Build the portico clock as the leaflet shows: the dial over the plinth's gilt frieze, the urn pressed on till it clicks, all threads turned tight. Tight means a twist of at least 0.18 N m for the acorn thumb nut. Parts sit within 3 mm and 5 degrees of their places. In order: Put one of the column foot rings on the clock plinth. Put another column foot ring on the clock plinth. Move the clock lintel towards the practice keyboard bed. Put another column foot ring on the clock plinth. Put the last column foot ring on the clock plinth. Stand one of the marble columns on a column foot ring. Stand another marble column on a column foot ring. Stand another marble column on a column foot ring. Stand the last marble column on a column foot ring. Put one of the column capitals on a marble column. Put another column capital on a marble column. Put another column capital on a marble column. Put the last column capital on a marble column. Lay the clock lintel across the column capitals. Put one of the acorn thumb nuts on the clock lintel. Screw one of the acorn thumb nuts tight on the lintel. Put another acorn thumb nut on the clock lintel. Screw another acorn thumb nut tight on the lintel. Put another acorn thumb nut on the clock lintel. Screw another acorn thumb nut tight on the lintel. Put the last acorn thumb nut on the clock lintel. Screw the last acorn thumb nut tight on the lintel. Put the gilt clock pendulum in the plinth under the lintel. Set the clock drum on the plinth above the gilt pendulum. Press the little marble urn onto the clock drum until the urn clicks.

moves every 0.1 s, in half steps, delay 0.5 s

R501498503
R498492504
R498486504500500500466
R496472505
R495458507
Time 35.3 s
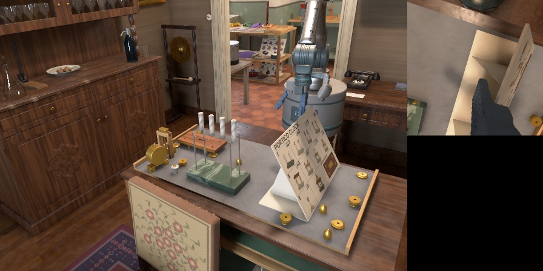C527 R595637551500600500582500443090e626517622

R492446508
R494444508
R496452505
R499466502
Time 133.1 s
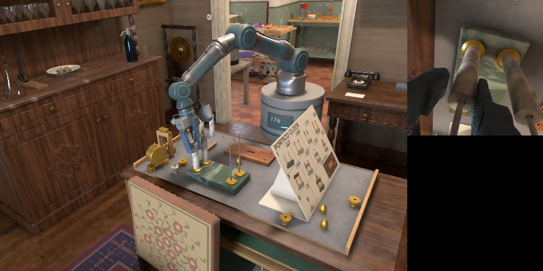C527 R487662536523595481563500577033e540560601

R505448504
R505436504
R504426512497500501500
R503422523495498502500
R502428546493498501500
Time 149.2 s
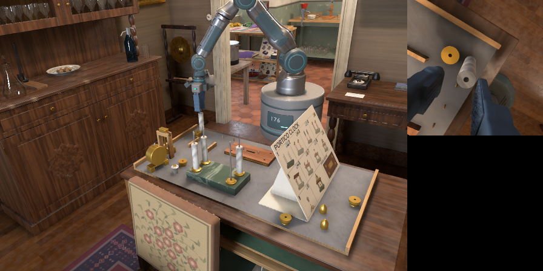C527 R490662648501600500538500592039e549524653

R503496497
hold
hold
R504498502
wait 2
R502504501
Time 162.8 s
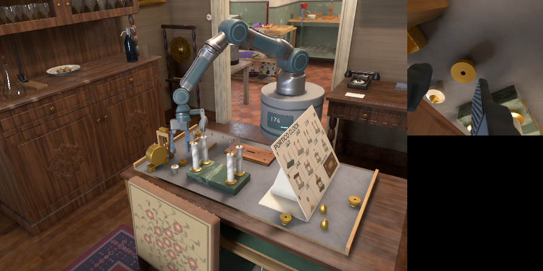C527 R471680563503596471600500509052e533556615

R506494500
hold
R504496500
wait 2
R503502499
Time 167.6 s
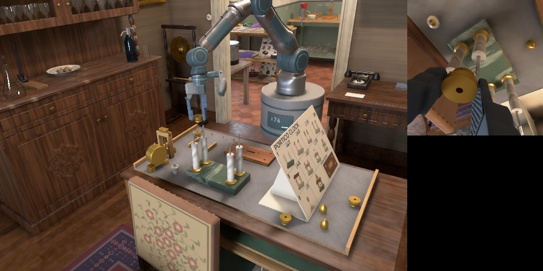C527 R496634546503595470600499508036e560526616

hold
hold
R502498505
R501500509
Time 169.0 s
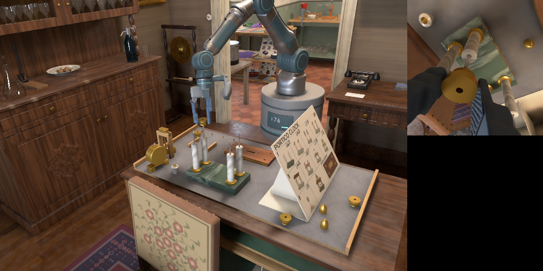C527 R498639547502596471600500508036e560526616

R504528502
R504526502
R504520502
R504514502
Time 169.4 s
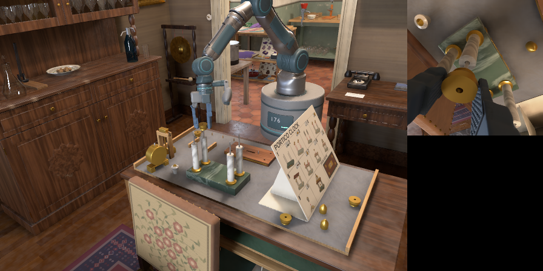C527 R498645547502596471600500508036e558529614

R504508502
R504504502
hold
hold
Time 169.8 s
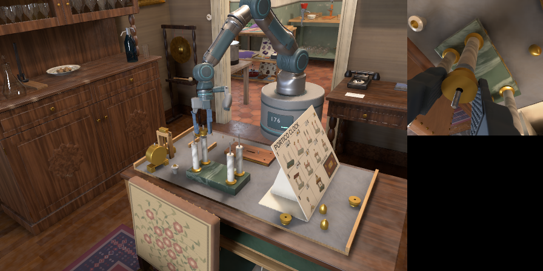C527 R498651547502596471600500508036e556531613

hold
R502498501500500500510
hold
hold
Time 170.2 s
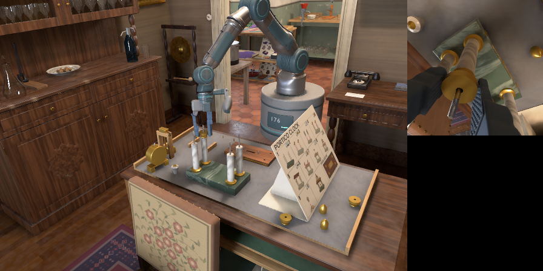C527 R498653547502596471600500508036e556532612

hold
hold
hold
hold
hold
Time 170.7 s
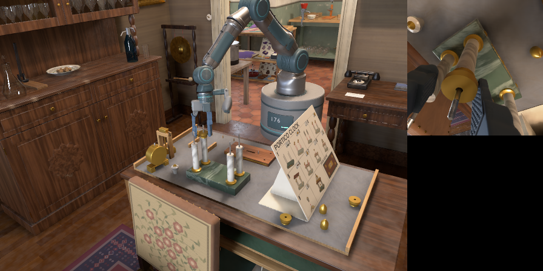C527 R498653547502596471600500508046e556532612

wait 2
R504494502
R504488502
R506474502
R507462505
R509454519499500497500
R511458537499498497500
R507472561500496496500
R505492582500494494506
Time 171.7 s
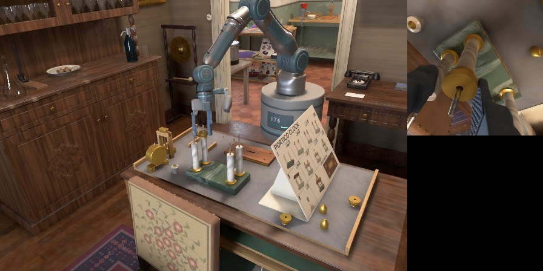C527 R498651548502596471600500508046e556531613

R498518599500494494500
R493536610502494494500
R488546612503494497500
R484548612503494499500
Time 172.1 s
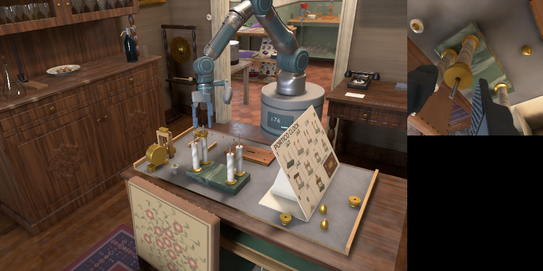C527 R499643555504595470600498510046e559525619

R483550610
R481552609502498501500
R483552610502498501500
R484550610501498503500
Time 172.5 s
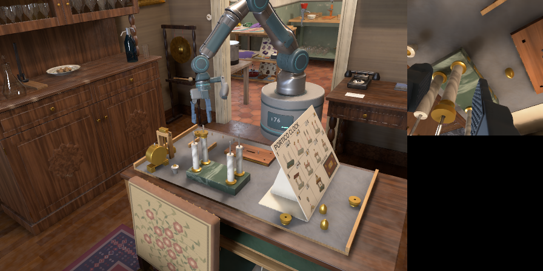C527 R497649576509595471599495514052e555525627

R487550609501498503500
R487550609500498504500
R486550607
R488548601500500504500
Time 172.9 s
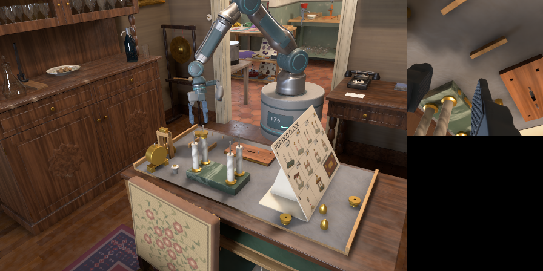C527 R493660598510595471599495516052e547528636

R490542587500500504500
R495536569500500504500
R496524546
R497514527501500503500
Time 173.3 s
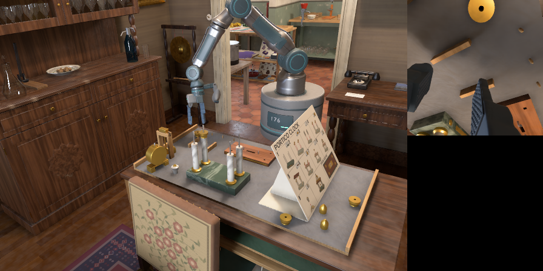C527 R490671621509595471598496518052e540533647

R500504511
hold
R504496500502500501500
hold
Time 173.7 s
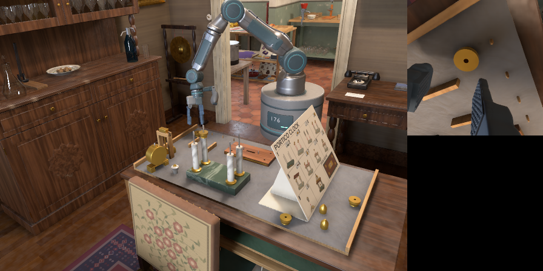C527 R488679636507595470598499518052e535538656

hold
R503502499
R503508497
R504518495
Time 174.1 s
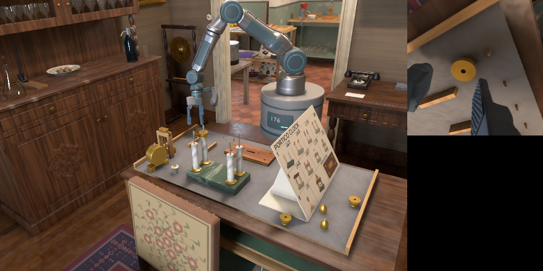C527 R487680637506595471598499518052e535538656

R503524493
R504530491
R505532489
R506532490
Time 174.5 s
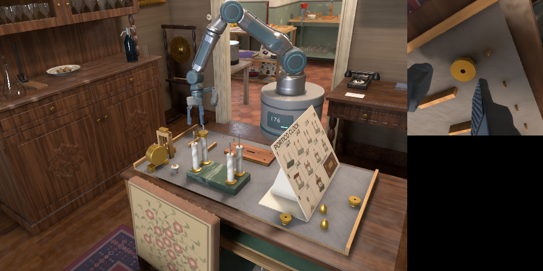C527 R488681637506595471598499518052e534539656

R506530492
R505524493
R502520494
R501512498
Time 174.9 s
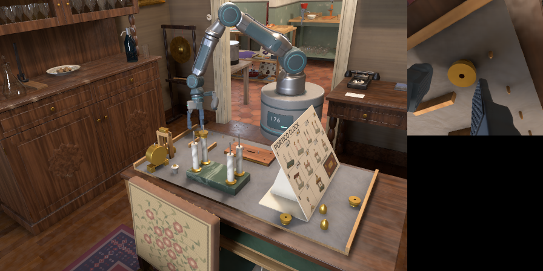C527 R488687635506595471598499518052e531543655

R500508500
hold
R500500500
hold
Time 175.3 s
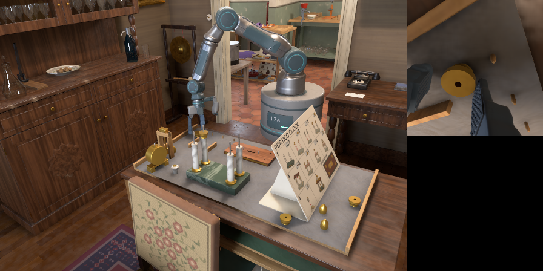C527 R488693633506596471598499518052e528547654

R502498501500500500460
R502496501500500500460
R503496499499500502460
R503496499499500502490
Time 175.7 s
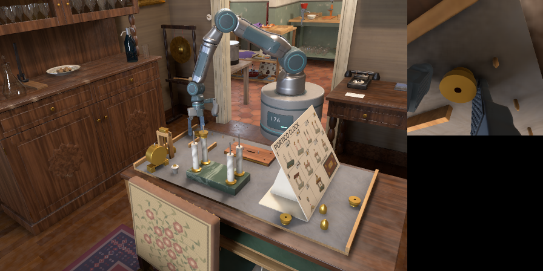C527 R488695633506596471598499518052e527548654

R504496500500500500490
R502496501500500500490
R502498501
hold
hold
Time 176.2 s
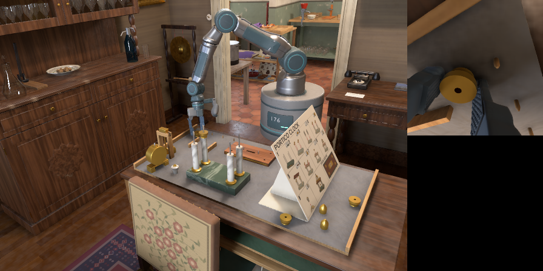C527 R488695633505595471598500518038e527548654

hold
hold
R502492501
R503486499
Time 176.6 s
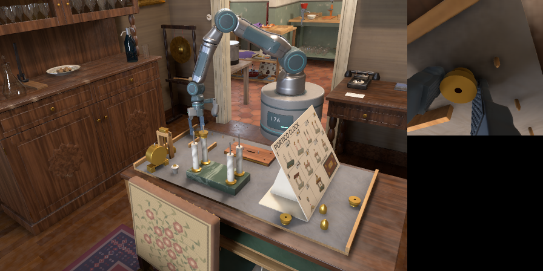C527 R488695633506595471598500518038e527548654

R503470493
R502456484
R500438468499498497500
R501426451500498496500
R499420428498498495500
R499420413
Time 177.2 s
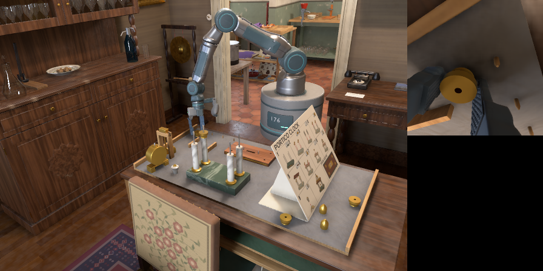C527 R488693633506595471598500518038e528546653

R499424404497498497500
R500428400497498497500
R501430399497498497500
R503430399
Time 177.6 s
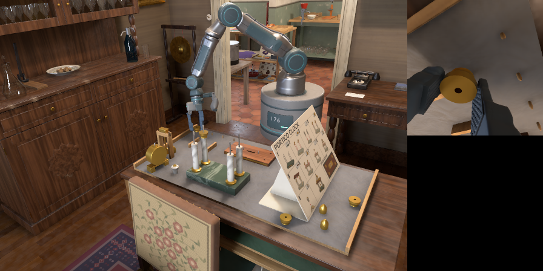C527 R487681625508595471598498519038e535538648

R504430398498498499500
R504432396
R503434395
R504434396497500501500
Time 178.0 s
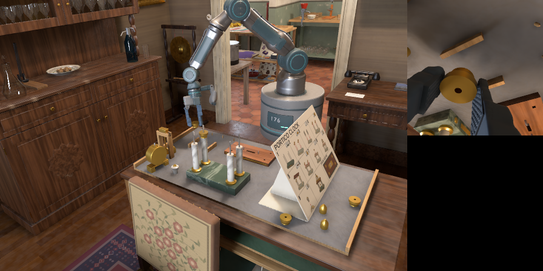C527 R487666605510595470598496520038e542533638

R506436396497500503500
R507436395
R506440392496500505500
R509446391498502506500
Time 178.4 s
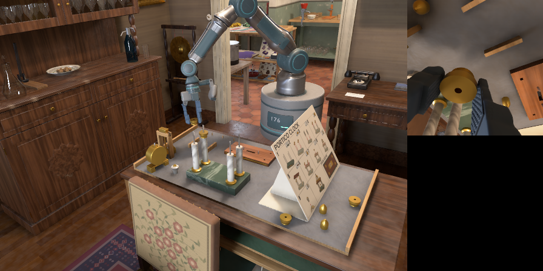C527 R487652584511595470598495521038e548530629

R510460392
R508474397500502504500
R506490412501502503500
R505500431501504503500
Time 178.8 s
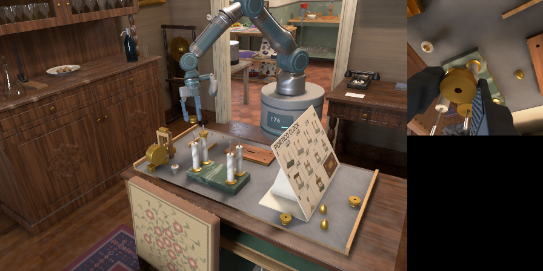C527 R487640562510595469598496521038e553529621

R503508456
R503510477500502500500
R503504493500500500500
hold
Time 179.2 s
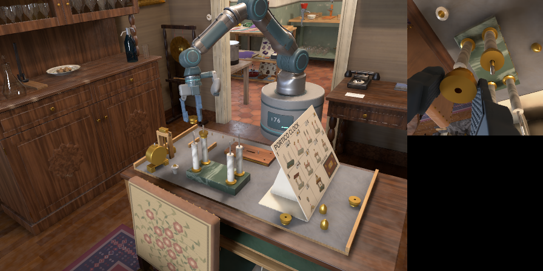C527 R488633540507595470598499520038e554534611

R502496501
hold
hold
R502500505
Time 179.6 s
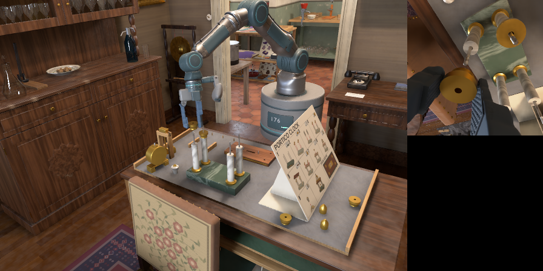C527 R489635531506595470598499518038e553538607

R501500507
R502504512
R502506512502500501500
R502510512
R501514509
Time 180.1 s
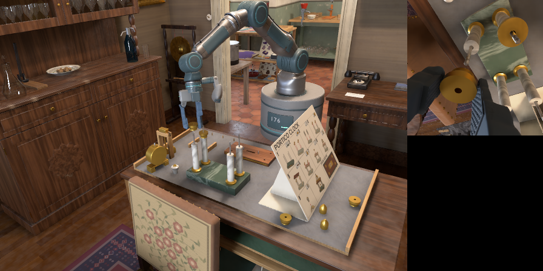C527 R489635531506595470598499518038e553538607

R502518505
R503522503
R502524501
R502526501
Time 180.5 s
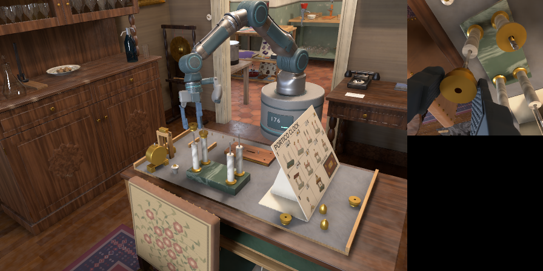C527 R488637533506596471598500518038e553538608

R502528501
R504530502
R504528502
R504526502
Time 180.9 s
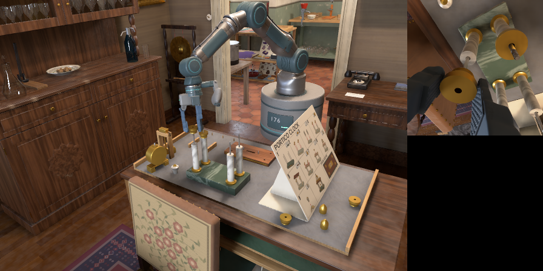C527 R488641534506596471598499518038e551539607

R504520502
R503514499
R503506499
R504502502
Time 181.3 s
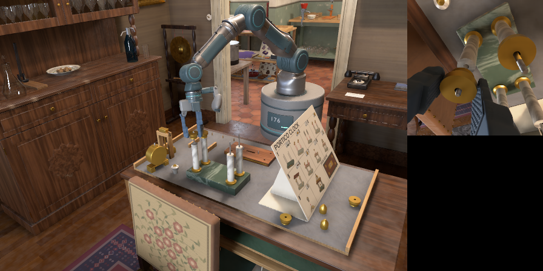C527 R488648534506596471598499518038e550542606

R504500502
hold
hold
R502496501500500500510
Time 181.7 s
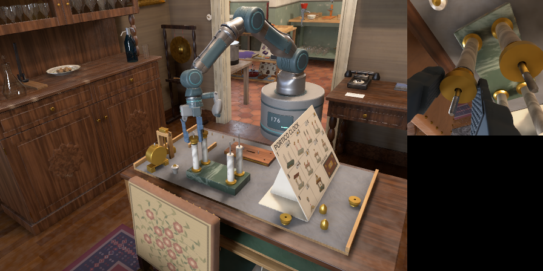C527 R488652534506596471598499518038e549544605

R504496502500500500508
hold
hold
R502498501
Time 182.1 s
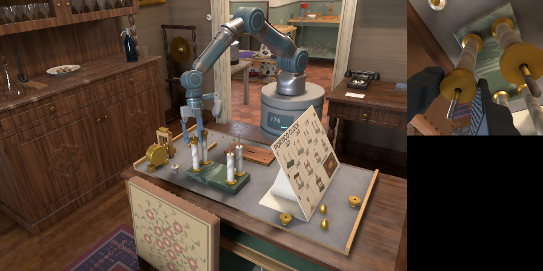C527 R488653534506596471598499518038e549544605

R502498501
hold
hold
R504494502
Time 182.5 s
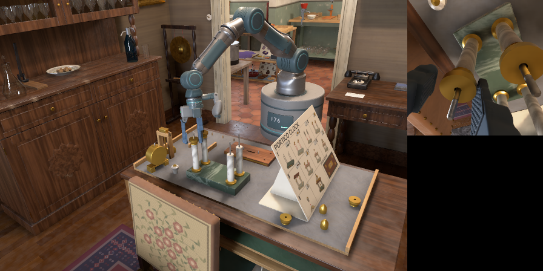C527 R488653534506596471598499518046e549544605

R504488502
R506476500499502502500
R509462499499504502500
R515442495500510500500
R523430492502520501500
R538418488502532501500
R549414486502540501505
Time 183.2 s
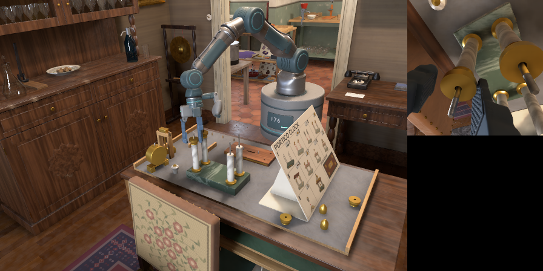C527 R488651534506596471598500518046e550543605

R556414484500546500500
R560422486500548500500
R555434488498542499500
R542448492498532499500
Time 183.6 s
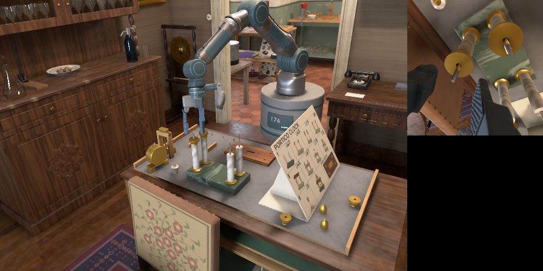C527 R492638532501596471600500504046e557534608

R528466496498522499500
R519478497500514500500
hold
R504494502
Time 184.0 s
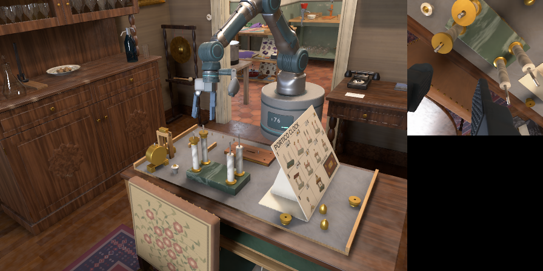C527 R504622529491596472596501472051e570523611

hold
hold
hold
hold
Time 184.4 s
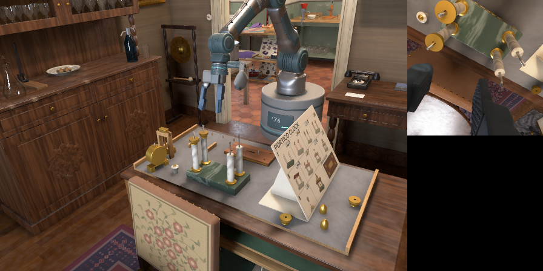C527 R508617529488596473592501461051e574520612

B500503500
B500511500
B500523500
R508496497500500500500 B500536500
B499547500
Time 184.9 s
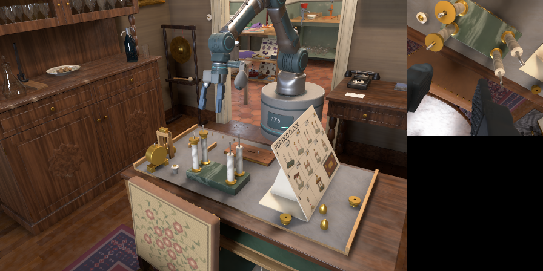C527 R508617529488596473592500461051e574520613

B499556500
B499562500
B500567500
B500569500
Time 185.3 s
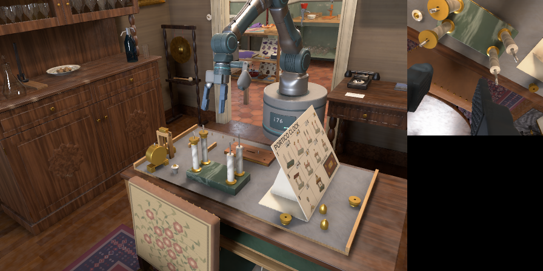C527 R514617524489596473592500461051e581520608

B499568500
B499565500
B499560500
B500552500
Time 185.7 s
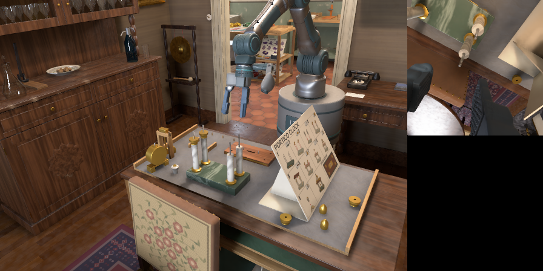C527 R535617510489596473592500461051e601520594

B500542500
B500530500
B500518500
hold
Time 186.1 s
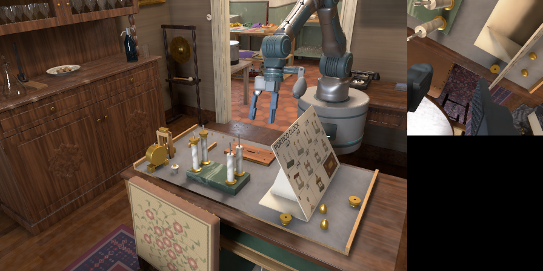C527 R557617494489596473592500461051e623520578

hold
hold
hold
hold
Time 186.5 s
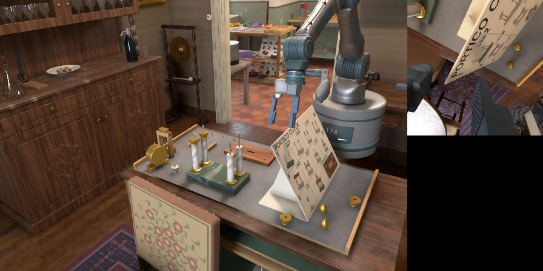C527 R568617486488596473592500461051e634520571

R509502499502506501500
R517508496504514500500
R532520492505526498500
R544530488507536499500
